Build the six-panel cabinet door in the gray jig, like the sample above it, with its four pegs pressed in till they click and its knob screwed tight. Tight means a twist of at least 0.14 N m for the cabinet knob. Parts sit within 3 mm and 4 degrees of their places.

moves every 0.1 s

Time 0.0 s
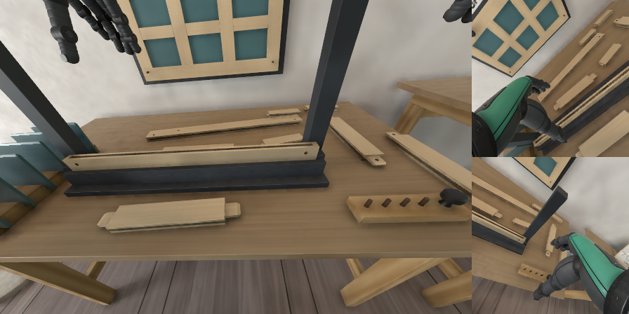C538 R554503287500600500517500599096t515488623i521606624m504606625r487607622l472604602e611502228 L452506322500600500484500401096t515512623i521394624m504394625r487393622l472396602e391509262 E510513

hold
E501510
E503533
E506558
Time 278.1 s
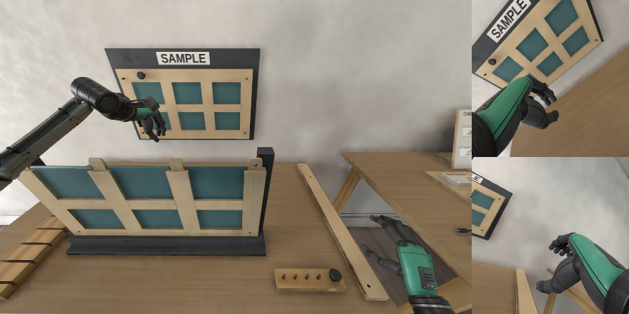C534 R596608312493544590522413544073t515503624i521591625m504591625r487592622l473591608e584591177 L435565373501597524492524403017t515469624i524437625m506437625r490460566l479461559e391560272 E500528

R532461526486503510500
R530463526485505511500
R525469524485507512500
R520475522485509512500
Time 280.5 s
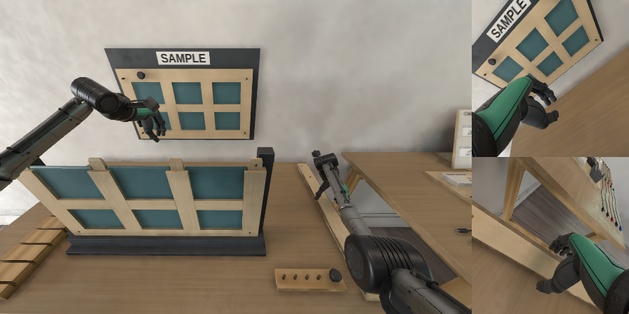C534 R602640367489599499599511499073t515503624i521591625m504591625r487592622l473591608e569587283 L435565373501597524492524403017t515469624i524437625m506437625r490460566l479461559e391560272 E500528

R500508500
hold
R501501500
hold
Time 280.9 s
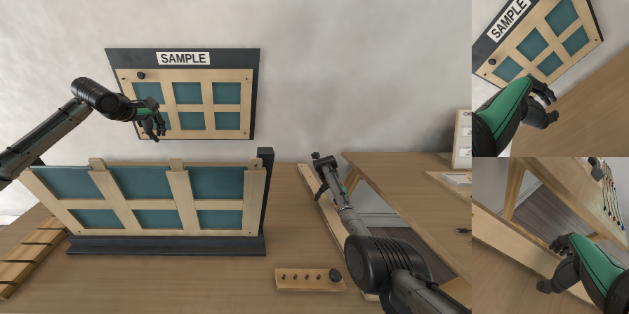C534 R602641368489599500599511499073t515503624i521591625m504591625r487592622l473591608e568587283 L435565373501597524492524403017t515469624i524437625m506437625r490460566l479461559e391560272 E500528

hold
hold
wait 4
R503507500
R505514500499501499500t500503500i500496500m500497500r500497500l500495501
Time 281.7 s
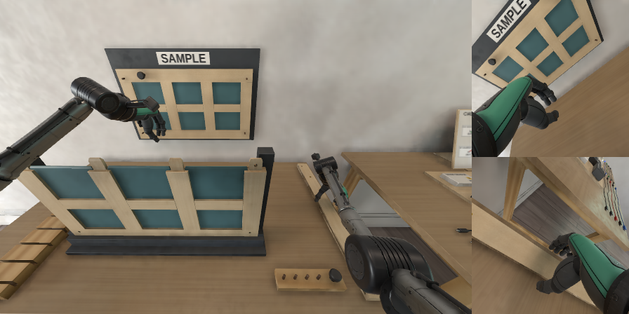C534 R603643368489599500599511499073t515503624i521591625m504591625r487592622l473591608e569587283 L435565373501597524492524403017t515469624i524437625m506437625r490460566l479461559e391560272 E500528

R504517500t500505500i500494500m500495500r500495500l500492501
R502515500t500505500i500494500m500495500
R500509499t500505500i500494500m500495500r500495500l499495500
Rt500504500i500494500m500495500r500495500l499495500
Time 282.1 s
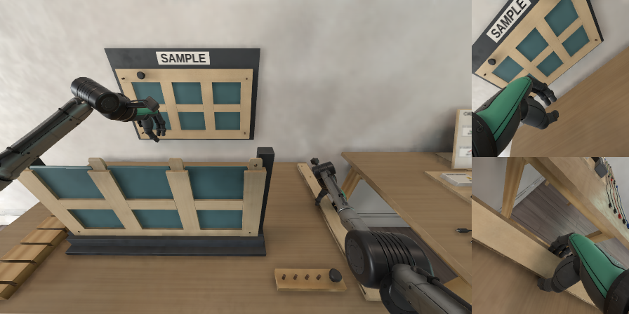C534 R604648367489599499599510498060t515509624i521583625m504585625r487585622l473582609e569585284 L435565373501597524492524403017t515469624i524437625m506437625r490460566l479461559e391560272 E500528

R500500500t500504500i500494500m500495500r500495500l500495500
Rt500504500i500495500m500495500r500495500l500495500
Rt500504500i501500500m500495500r500495500l500495500
Rt499500500m500495500r500495500l500495500
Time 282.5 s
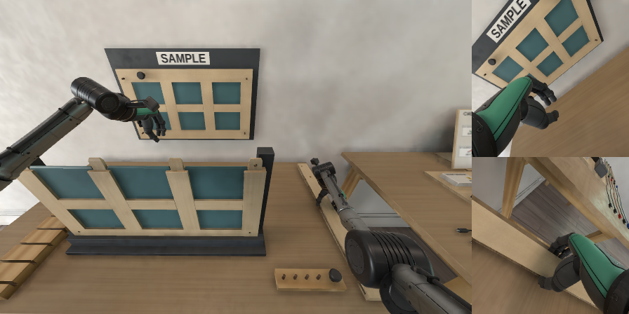C534 R604648367490599499599510498053t515512624i521580625m504580625r487580622l472575609e569585284 L435565373501597524492524403017t515469624i524437625m506437625r490460566l479461559e391560272 E500528

Rt500514499i500493500m500497500r500495500l500501500
Rt502529494i499484498m501494498r501496499
Rt504541488i499479496m501490497r501495499
Rr501494499
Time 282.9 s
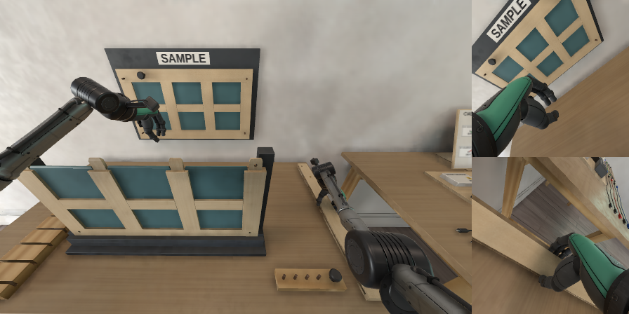C534 R604648367490599499599510499049t515515624i521579625m504579625r488579622l472577609e569585284 L435565373501597524492524403017t515469624i524437625m506437625r490460566l479461559e391560272 E500528

R500498500t504540488i499477495m500487497r500494499l500498500 L500498499
R500492500 L497489495
R500483500501500500500 L493478491501500500500
R497471498503498500500i500477495 L488466487502499500500
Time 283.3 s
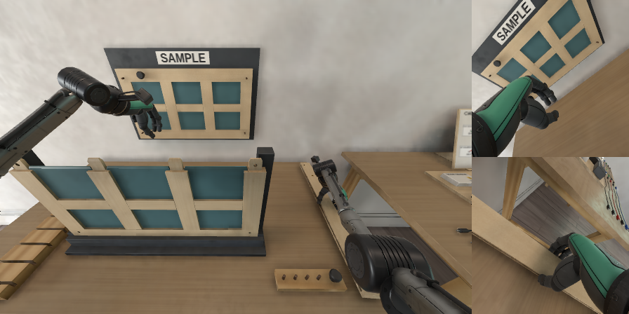C534 R603644367490599500599510499049t518515625i520579625m503579625r487578621l473575609e568586283 L433559370501597525492525403017t515469624i524437625m506437625r490460566l479461559e390558271 E500528

R494463496506496500500e504518484 L485459483
R489454494510494501500t499540487i500476495e511522477 L484455481501499500500
R485448492513491501500e512523475 L485456482501499500500
R482447490514489501500e507520476 L485457482501500500500
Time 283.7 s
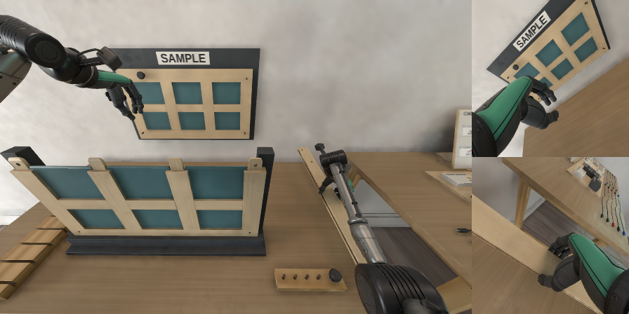C534 R598624365488598515599510512049t517515624i521579625m503579625r487578621l473575609e572596274 L426540363500596527494527404017t515469624i524437625m506437625r490460566l479461559e387552270 E500528

R481448491514489500500e503515481 L485456483502500500500
R480448490513489498500e502511485 L484456483
R478449489512489496500e501509488 L485458483501499500500
R478450489512488493500e497508490 L489468487
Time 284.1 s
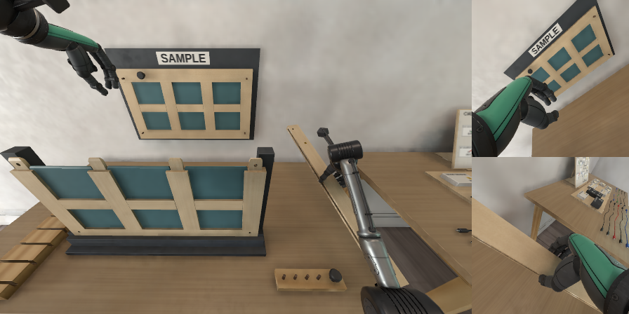C534 R589603362489594532596501529049t516515624i521579625m503579625r487579621l473575609e573601266 L420521356500596529494529405017t515469624i524437625m506437625r490460566l479461559e387545270 E500528

R477452489511488491500e498506492 L493480492
R477455489510488489500e503503494 L496491496
R476457489509489488500e506501496 L499497498501500500500
R475460488508489488500
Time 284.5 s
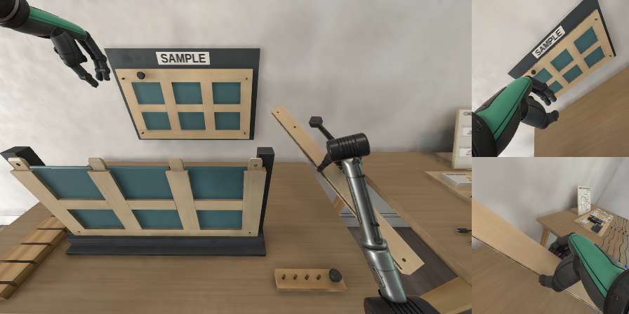C534 R580586358497590543589483543049t515515624i521579625m503579625r487579621l473575609e573603263 L418518355500596529494529405017t515469624i524437625m506437625r490460566l479461559e387542270 E500528

R472460489508489487500
R468460490508490487500
R464461491509491487500
R460462492509492488500
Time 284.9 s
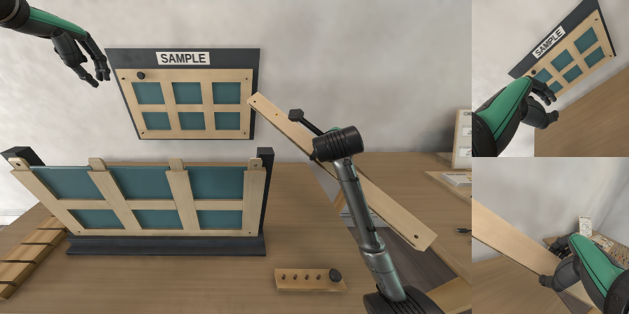C534 R565567354508583556574458552049t515515624i521579625m503579625r487579621l473575609e574602266 L418518355500595530494530405017t515469624i524437625m506437625r490460566l479461559e387543270 E500528

R458464493508493488500
R457465494507493489500e493487519
R456466495507493490500e491486520
R456467495507494490500e486486520
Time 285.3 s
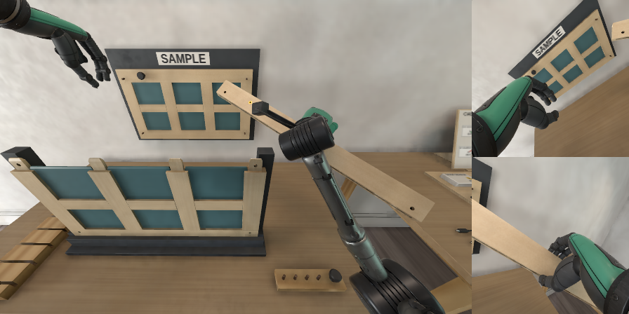C534 R546552352515574565560440553049t515515624i521579625m503579625r487579621l473575609e570596274 L418518355500595530494530405017t515469624i524437625m506437625r490460566l479461559e387543270 E500528

R455469495507494490500e488482522
R454469496508494490500e488479522
R454470497507495491500e482480521
R454471497507495491500e477481518
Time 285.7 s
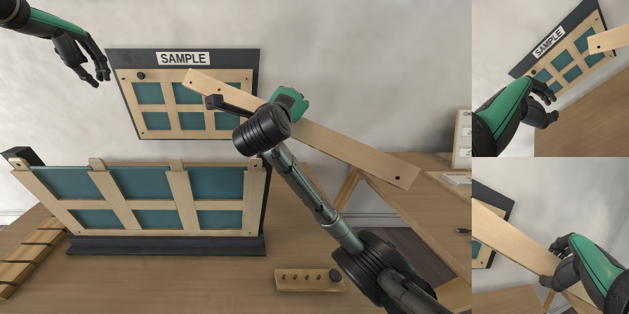C534 R526539351521564574546427550049t515515624i521578625m503579625r487579621l473575609e563588283 L418518355500595530494530405017t515469624i524437625m506437625r490460566l479461559e387543270 E500528

R454471497507495491500e476480516
R453471497507495491500e475479515
R455473497507495492500e475479512
R466479498505496494500e481484508
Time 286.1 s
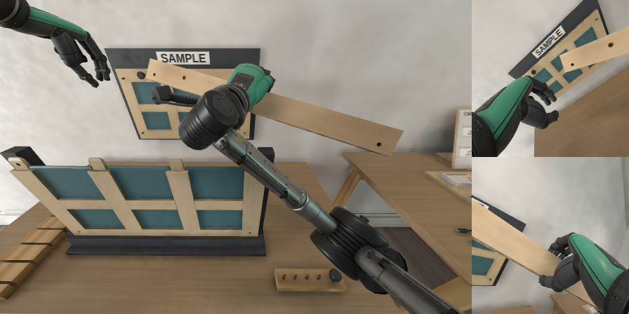C534 R507527351523553581533417545049t515514624i521578625m503579625r487579621l473575609e552578290 L418518355500595530494530405017t515469624i524437625m506437625r490460566l479461559e387543270 E500528

R479486499503498496500
R492493499502499498500
R499497499
hold
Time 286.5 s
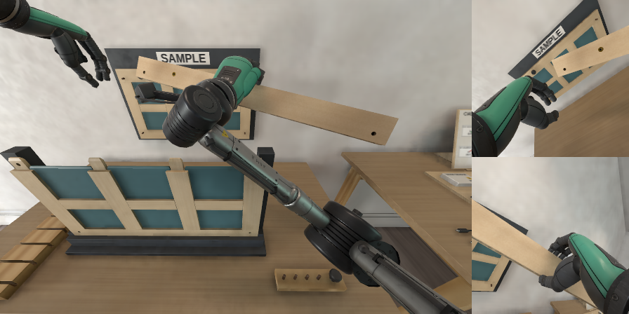C534 R503525351524551583530415544049t515514624i521578625m503579625r487578621l473575609e549576291 L418518355500595530494530405017t515469624i524437625m506437625r490460566l479461559e387543270 E500528

hold
hold
B496502500
B490506500
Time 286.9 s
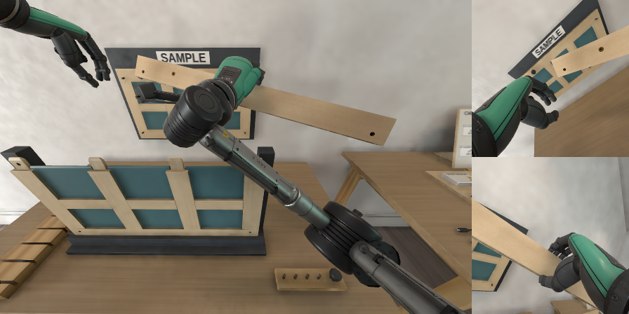C534 R503525351523552582530416544049t515514624i521578625m503579625r487579621l473575609e549576290 L418518355500596529494529405017t515469624i524437625m506437625r490460566l479461559e387542269 E500528

L499498497 B483512500
R497496494 B476517500
B470520500
B466523500
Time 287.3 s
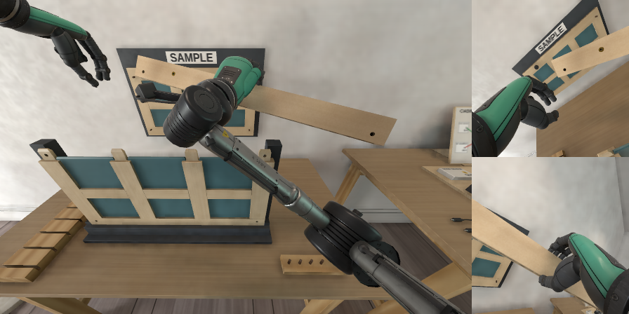C534 R503525351523551583530415544049t515514624i521578625m503579625r487579621l473575609e551576292 L418518355500596530494530405017t515469624i524437625m506437625r490460566l479461559e388542272 E500528

B462526500
B459528500
B458529500
B458529500
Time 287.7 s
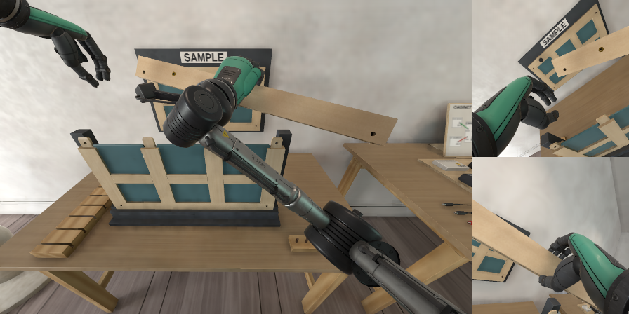C534 R503525351523551583530415544049t515514624i521578625m503579625r487578621l473575609e551576293 L418518355500595530494530405017t515469624i524437625m506437625r490460566l479461559e388542272 E500528

B459528500
B461527500
B465524499
B470520499
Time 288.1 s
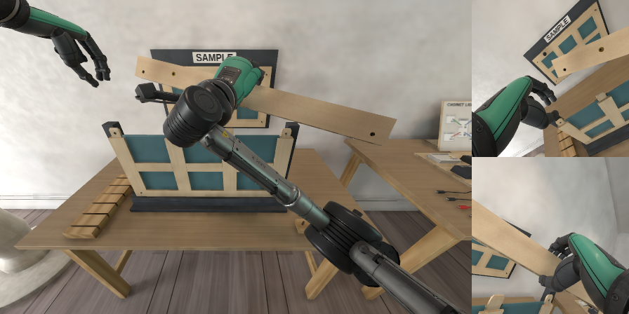C534 R503525351524551583530415544049t515514624i521578625m503579625r487578621l473575609e551576293 L418518355501595530494530405017t515469624i524437625m506437625r490460566l479461559e388543272 E500528

B476516500
B482512500
B489508500
hold
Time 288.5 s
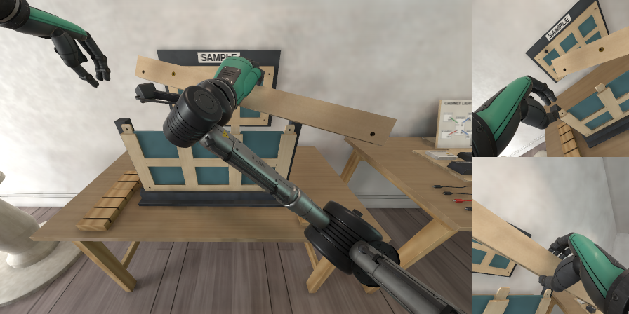C534 R503525351524551583530415544049t515514624i521578625m503579625r487578621l473575609e550576292 L418518355500595530494530405017t515469624i524437625m506437625r490460566l479461559e387543271 E500528

hold
hold
hold
hold
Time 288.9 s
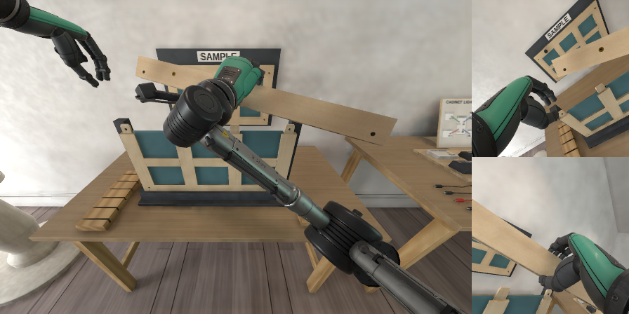C534 R503525351523551583530415544049t515514624i521578625m503579625r487578621l473575609e549576290 L418518355500596530494530405017t515469624i524437625m506437625r490460566l479461559e387542270 E500528

hold
hold
hold
R494502505503498499500
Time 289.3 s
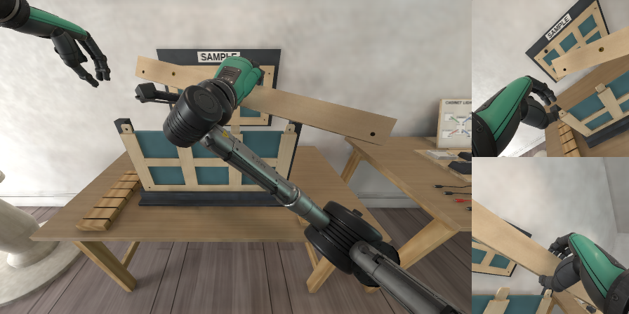C534 R503525351523551583530415543049t515514624i521578625m503579625r487578621l473575609e549576291 L418518355500595530494530405017t515469624i524437625m506437625r490460566l479461559e387542270 E500528

R487505510506495497500
R480508517508493495500
R475511521510492494500
R474512524511491494500
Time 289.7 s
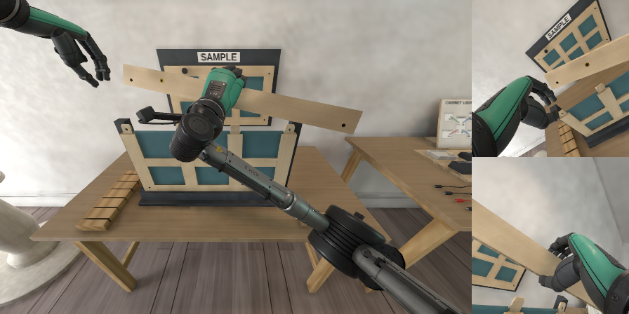C534 R493529360518538591519408535049t515514624i521578625m503579625r487578621l473575609e551577290 L418518355500595530494530405017t515469624i524437625m506437625r490460566l479461559e387542270 E500528

R474512524512491494500
R474512524512491494500e505497502
R473512523512490494500e503494503
R475512523511490495500e500494503
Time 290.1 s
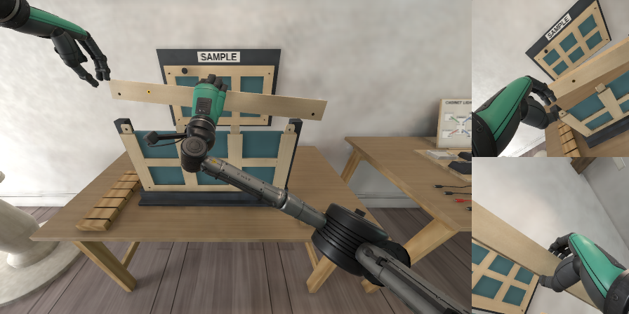C534 R481535371507521598506402520049t515514624i521578625m504578625r487578621l473575609e552577290 L418518355500595530494530405017t515469624i524437625m506437625r490460566l479461559e387543270 E500528

R477513521510492495500e497494503
R484515515508494496500
R491516509505496498500
R496512504
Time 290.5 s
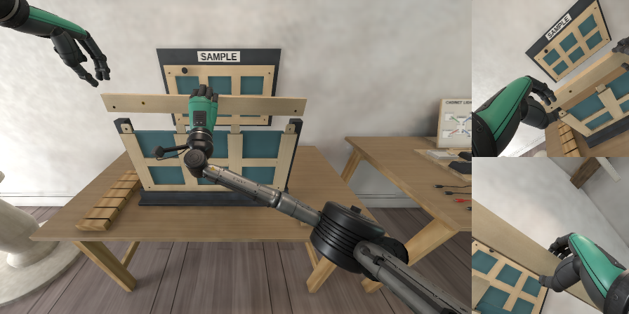C534 R475541377501512599500401512049t515514624i521578625m504578625r487578621l473575609e551575291 L418518355500596530494530405017t515469624i524437625m506437625r490460566l479461559e387542270 E500528

R499507500
R500503499
hold
R500499499
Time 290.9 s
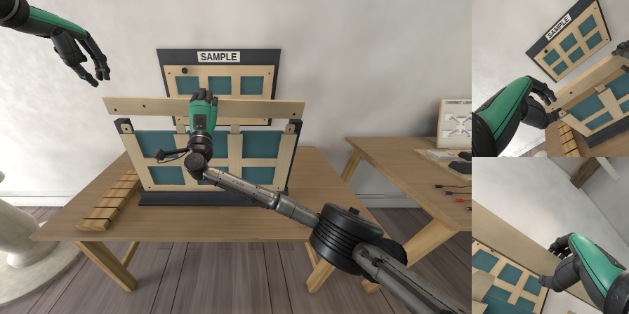C534 R475543378500511599500401511049t515514624i521578625m504578625r487578621l473575609e551576291 L418518355500595530494530405017t515469624i524437625m506437625r490460566l479461559e387542270 E500528

hold
hold
hold
hold
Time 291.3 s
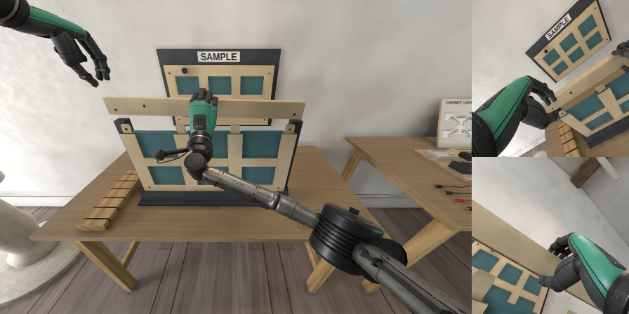C534 R475543377500511599500401511049t515514624i521578625m504578625r487578621l473575609e551576291 L418518355500595530494530405017t515469624i524437625m506437625r490460566l479461559e387542270 E500528

hold
R500498498
hold
hold
hold
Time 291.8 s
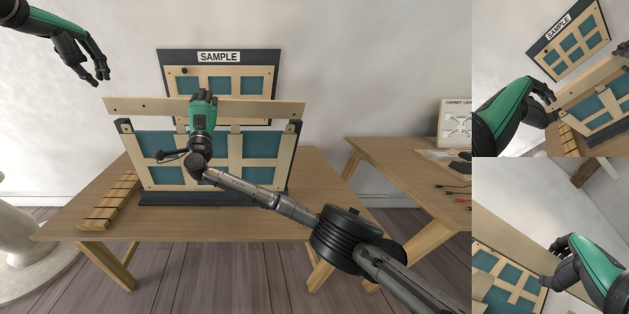C534 R475543377500511599500401511049t515514624i521578625m504578625r487578621l473575609e551576290 L418518355500595530494530405017t515469624i524437625m506437625r490460566l479461559e387542270 E500528

R500501499
R500505500501500499500
R500508500
R501510500501500499500
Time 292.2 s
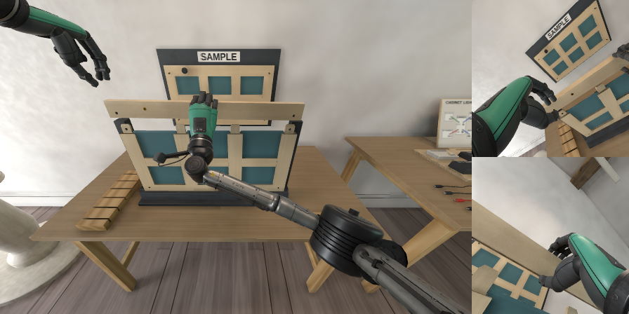C534 R474545377501511599499401511049t515514624i521578625m504578625r487578621l473575609e551577290 L418518355500595530494530405017t515469624i524437625m506437625r490460566l479461559e387542270 E500528

R501510501501499499500t501541487i500478495r500496500
R501509501501500499500
R500505501501500499500
R500502500
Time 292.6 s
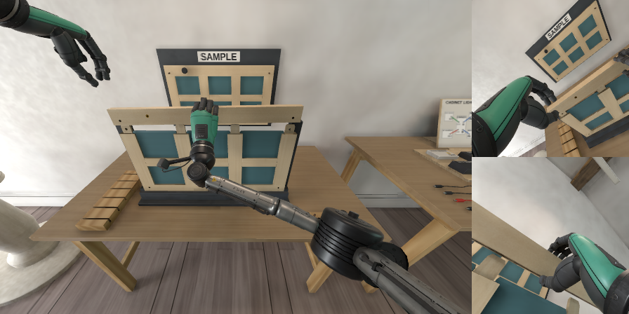C534 R475550378500510600498400510049t514514624i521578625m504578625r487579622l473575609e551578289 L418518355500595530494530405017t515469624i524437625m506437625r490460566l479461559e387542270 E500528

R500499500
hold
hold
hold
R500499499500501501500
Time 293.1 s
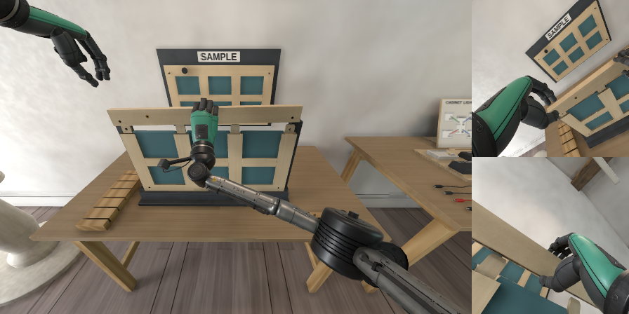C534 R475550378500510600498400510049t514514624i521578625m504578625r487579622l473575609e551578290 L418518355500595530494530405017t515469624i524437625m506437625r490460566l479461559e387542270 E500528

R500499499500502502500
R500499499501502501500
hold
hold
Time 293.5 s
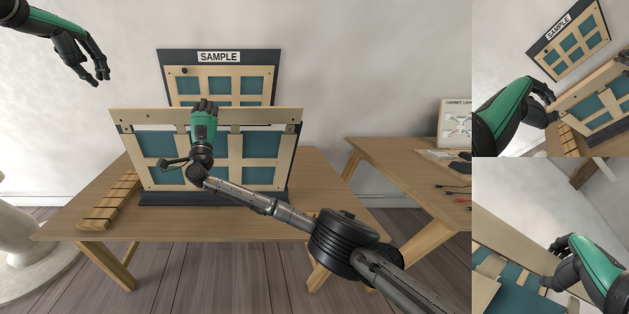C534 R475550378502509600500400509049t514514624i521578625m504578625r487579622l473575609e550578289 L418518355500595530494530405017t515469624i524437625m506437625r490460566l479461559e387542270 E500528

Rt503541487r500495500
hold
hold
R500499499
R501501500500500501500
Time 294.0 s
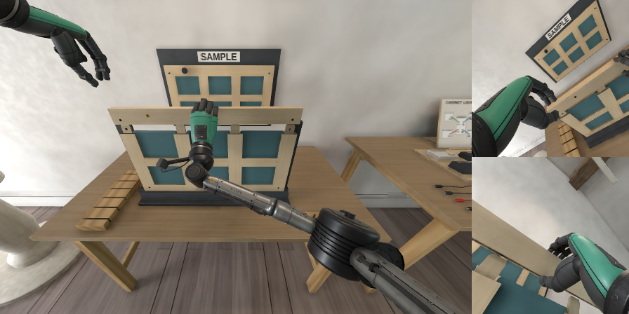C534 R475550378502509600500400509049t514514624i521578625m504578625r487579622l473575609e550578289 L418518355500595530494530405017t515469624i524437625m506437625r490460566l479461559e387542270 E500528

R501503500
R500503499
R500504499
R500504499t504541487r500494499
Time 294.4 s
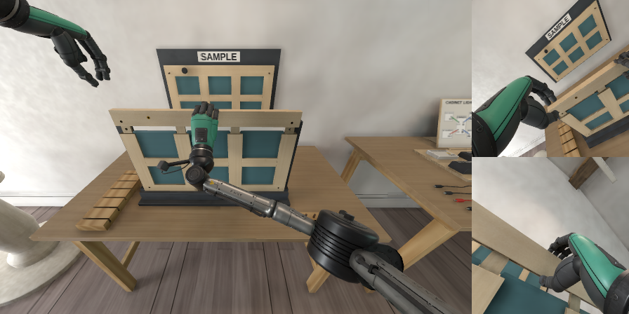C534 R475553379502509600500400509049t514514624i521578625m504578625r487579622l473575609e549579289 L418518355500595530494530405017t515469624i524437625m506437625r490460566l479461559e387542270 E500528

R500504499
R500504499
R500504499
R500504499
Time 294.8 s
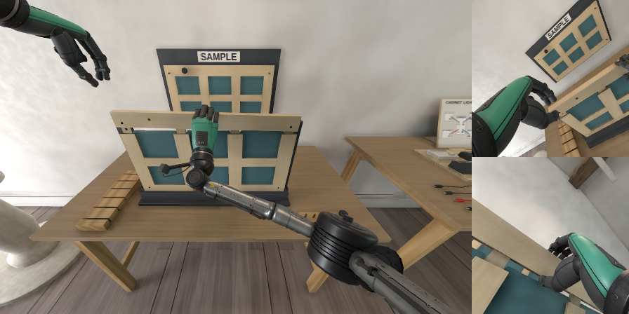C534 R475555378502509600500400509049t515514624i521578625m504578625r487578622l473575609e549580288 L418518355500595530494530405017t515469624i524437625m506437625r490460566l479461559e387542270 E500528

R500504499
R500504499
R500504499
R500505500
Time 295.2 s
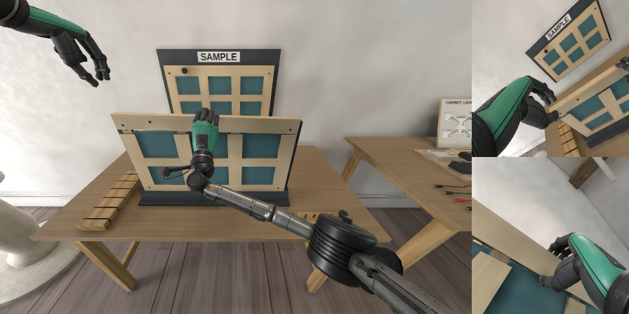C534 R475557379502509600500400509049t516514624i521578625m504578625r487578622l473575609e549581288 L418518355500595530494530405017t515469624i524437625m506437625r490460566l479461559e387542270 E500528

R500505500
R500505499
R500504499
R500502500
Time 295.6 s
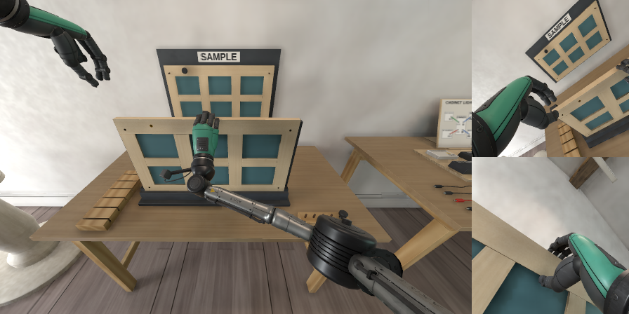C534 R475560379502509600500400509049t515514624i521578625m504578625r487578622l473575609e549581288 L418518355500595530494530405017t515469624i524437625m506437625r490460566l479461559e387542270 E500528

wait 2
R500500500t501524496i500488498m500493499r500497500
Rt500502500i500499500m500499500r500499500
Rt500499500i500501500m500501500r500501500l500501500
Rt500499500i500501500m500501500r500502500l500502500
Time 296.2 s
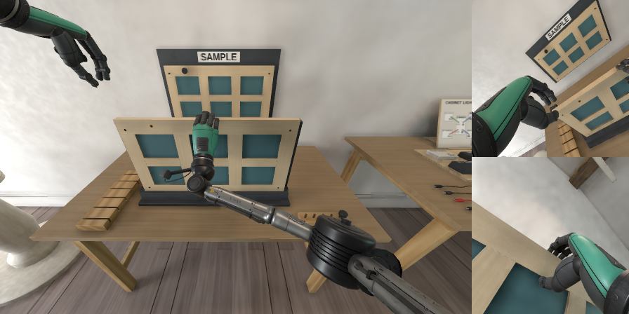C534 R475560379502509600500400509053t515512624i522580625m504580625r487580622l473575609e549581288 L418518355500595530494530405017t515469624i524437625m506437625r490460566l479461559e387542270 E500528

Rt500499500i500502500m500502500r500502500l500503500
Rt500498500i500502500m500502500r500503500l500503500
Rt501492500i500508500m500508500r500507500l500511500
Rt501491500i500508500m500508500r501507500l501509500
Rt500496500i500505500m500505500
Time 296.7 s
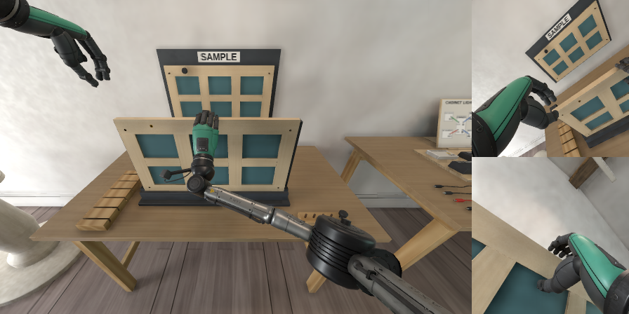C534 R475560379502509600500400509069t515504624i522588626m504588626r487587622l473587609e549581288 L418518355500595530494530405017t515469624i524437625m506437625r490460566l479461559e387542270 E500528

Ri499500500m501500500
R501499496t500502500m500499500r500500499l500501500
R501499489t500502500e507501500
R500499481
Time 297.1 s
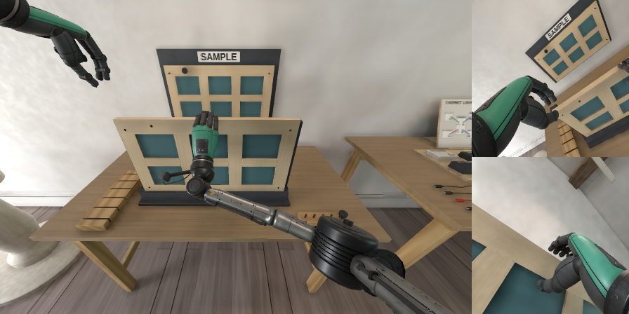C534 R475560375502509600500400509067t515505624i521587626m504588626r487588621l473588609e550582287 L418518355500595530494530405017t515469624i524437625m506437625r490460566l479461559e387542270 E500528

R500498474500500500500l499502500
R500495467
R501490461
R501488463
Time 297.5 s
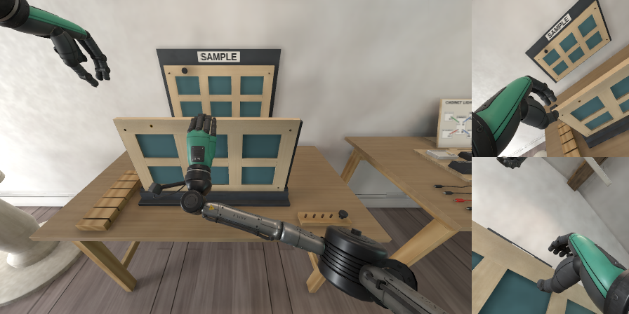C534 R475557360502509600501400509067t515506624i521587626m504588626r487588621l472590609e555586285 L418518355500595530494530405017t515469624i524437625m506437625r490460566l479461559e387542270 E500528

R500491473e506503497
R500495484
hold
hold
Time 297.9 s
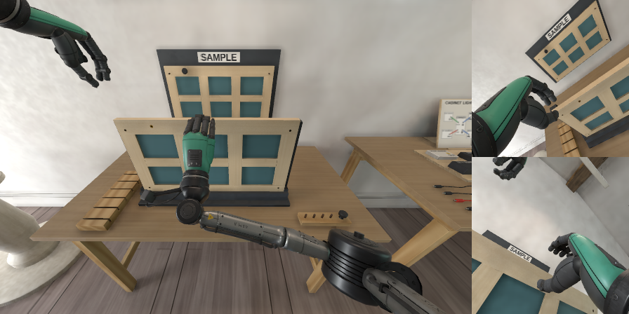C534 R475555355502509600500400509067t515506624i521587626m504588626r487588621l472590609e556587284 L418518355500595530494530405017t515469624i524437625m506437625r490460566l479461559e387543270 E500528

hold
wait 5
Ri500501500m500499500
Rt500497500i499505500m500490498r500495500l500499500
Rt500490500i497512500m501469483r500474491l502484502
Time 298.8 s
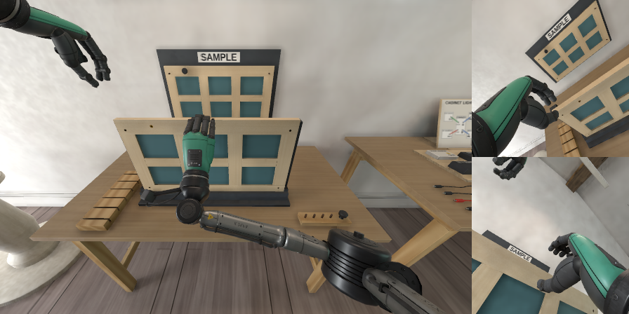C534 R475555355502509600501400509066t515505624i520589626m504585625r487587621l473589609e556587284 L418518355500595530494530405017t515469624i524437625m506437625r490460566l479461559e387543270 E500528

Rt500485499i495514499m502462464r502455469l506458490
Rt500486499i496512498m502470454r503462453l507451465
Rr502481460l504470452
Rt500496499r501496479l500494465
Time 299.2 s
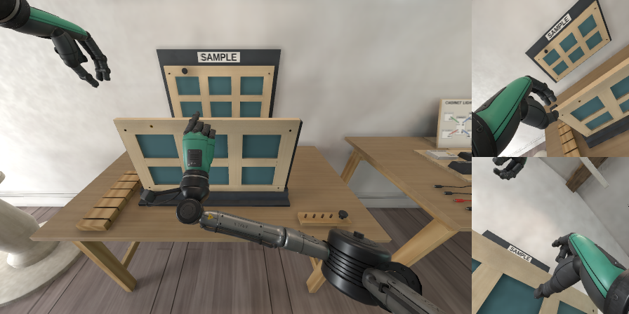C534 R475555355502509600501400509070t515489623i516605624m506544578r490540576l479537577e556587284 L418518355500595530494530405017t515469624i524437625m506437625r490460566l479461559e387543270 E500528

Rm500499496l500502486
Rr500500498l501500497
Rr500501496l501500497
Rl500500498
